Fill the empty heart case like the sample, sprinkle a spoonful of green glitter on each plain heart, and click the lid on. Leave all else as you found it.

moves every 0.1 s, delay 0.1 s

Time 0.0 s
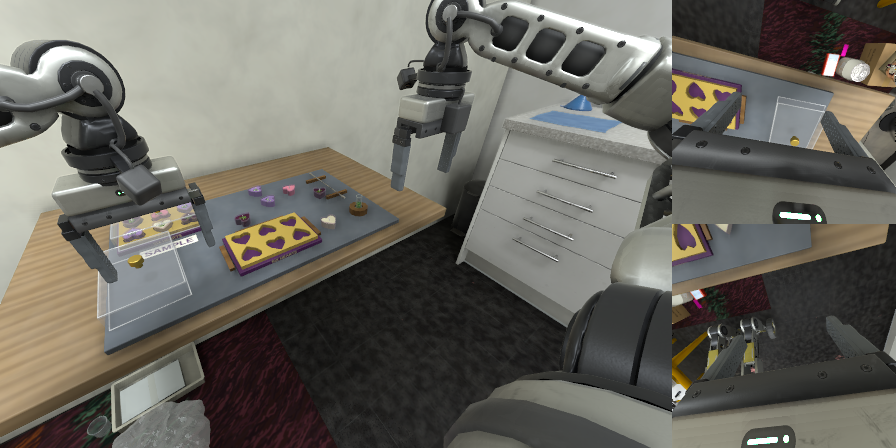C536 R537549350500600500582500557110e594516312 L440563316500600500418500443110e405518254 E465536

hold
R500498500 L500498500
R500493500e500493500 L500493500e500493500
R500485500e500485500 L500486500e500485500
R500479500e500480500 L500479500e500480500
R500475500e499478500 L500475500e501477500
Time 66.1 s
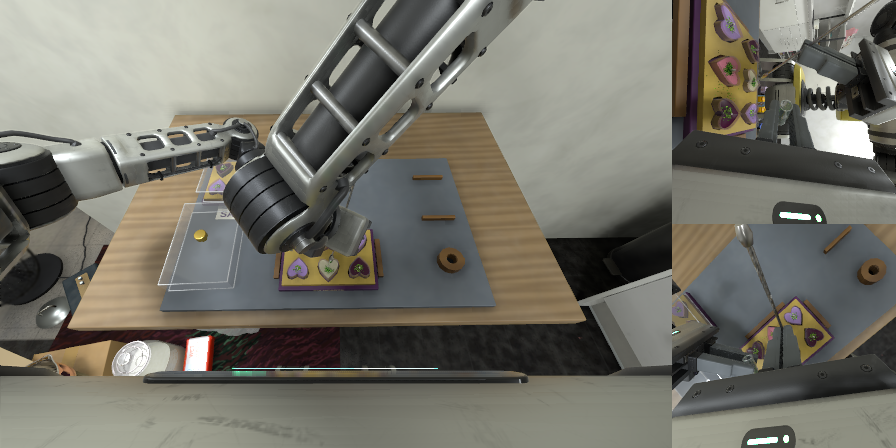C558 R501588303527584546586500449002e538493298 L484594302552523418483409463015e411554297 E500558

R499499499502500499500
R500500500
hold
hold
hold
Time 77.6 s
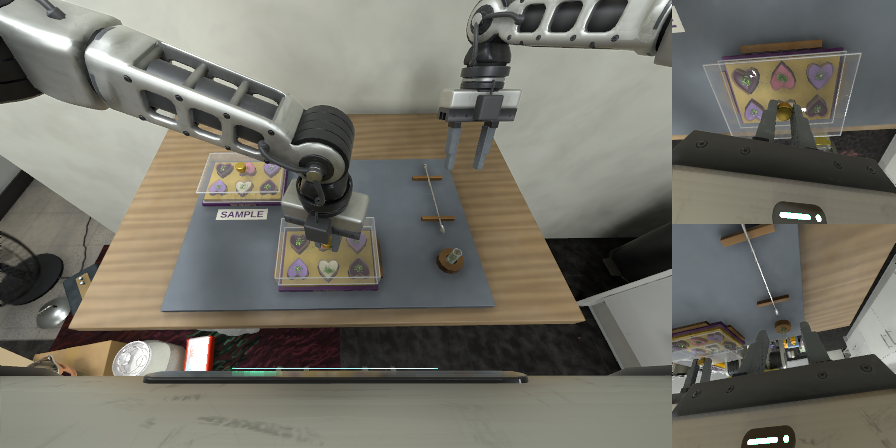C558 R560589334500586450600500500044e588519299 L496601301500600500595500470019e428522309 E500558

L500509500
L500508500
L500506500
L500506500
L500507500
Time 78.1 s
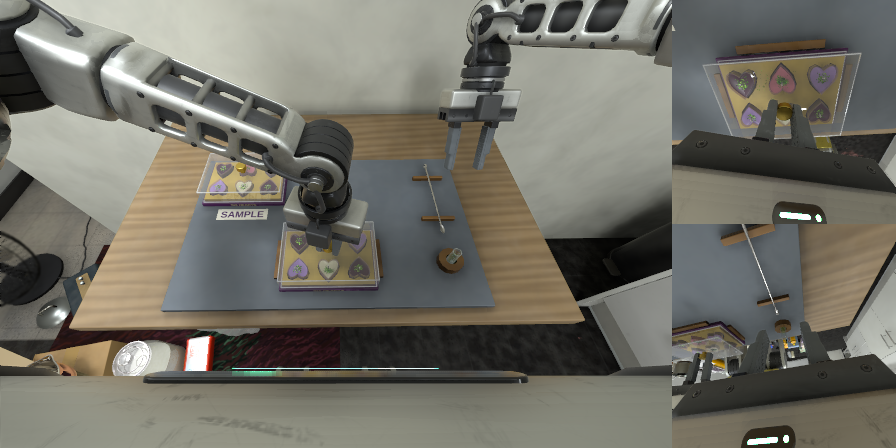C558 R560589334500586450600500500044e588519300 L496605302500600500595500470019e429524309 E500558

L500508500
hold
hold
L499510500
L499512500
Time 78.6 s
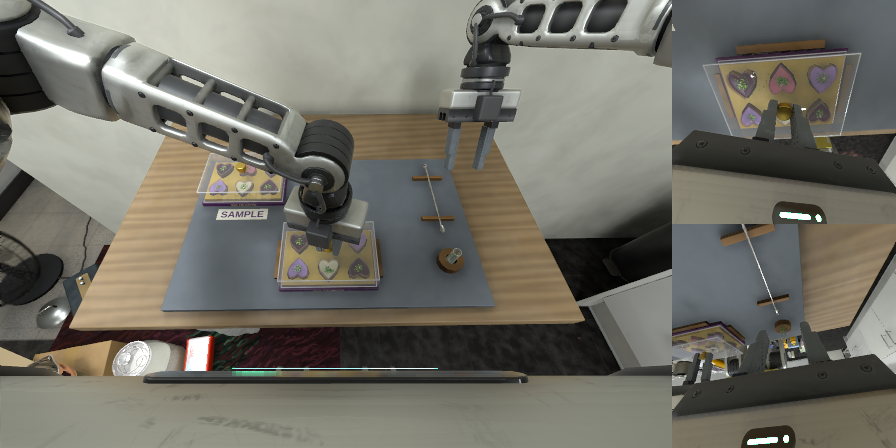C558 R560589334500587450600500500044e588519300 L496605302500600500595500470019e429524309 E500558

L500514500
L500516500
hold
hold
L500512500
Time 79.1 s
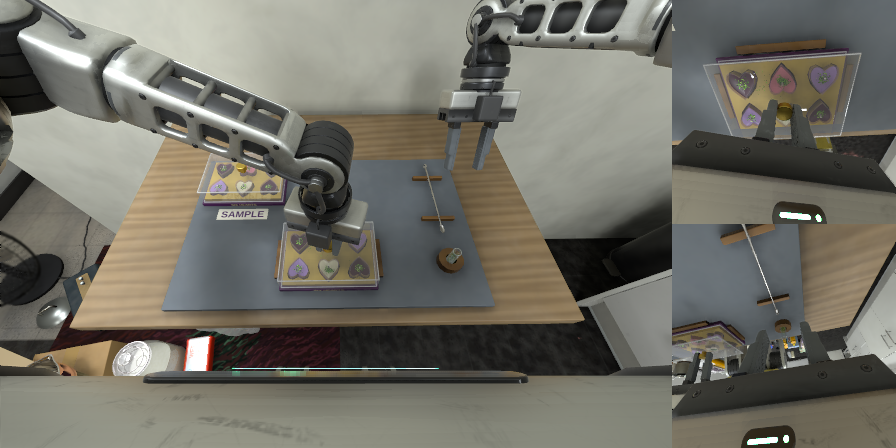C558 R560589335500587450600500500044e589519300 L496605302500600500595500470020e429525310 E500558

Re500501500 L500508500e504501501
L500504500
L500499500
L500496500
L500494500
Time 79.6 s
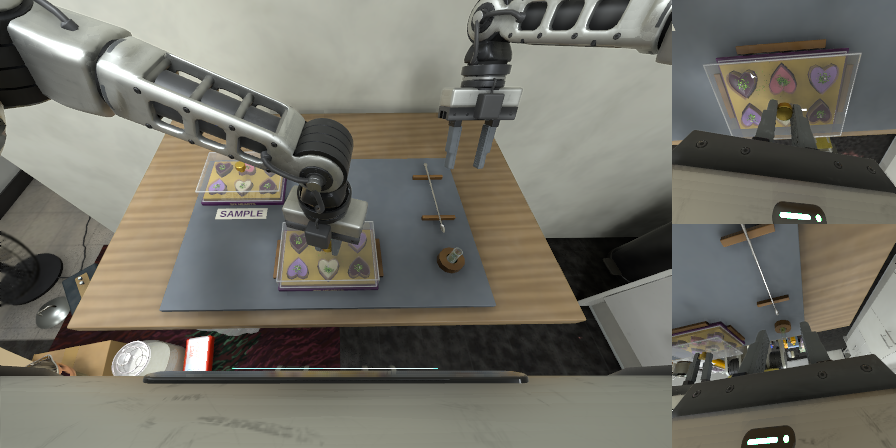C558 R560588334500586450600500500044e588519299 L496604301500600500595500470020e429523309 E500558

L501495500
hold
hold
hold
hold
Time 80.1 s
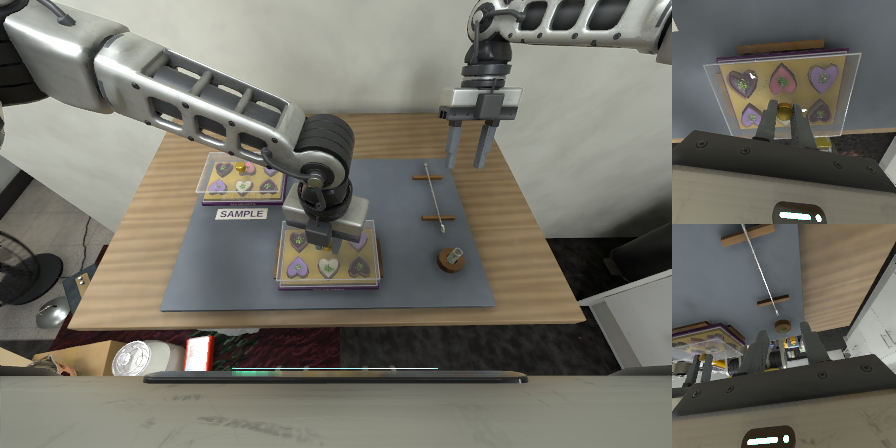C558 R560588334500586450600500500044e588519299 L496603301500600500595500470020e429522309 E500558

L500502500
L500505500500500500525
hold
hold
hold
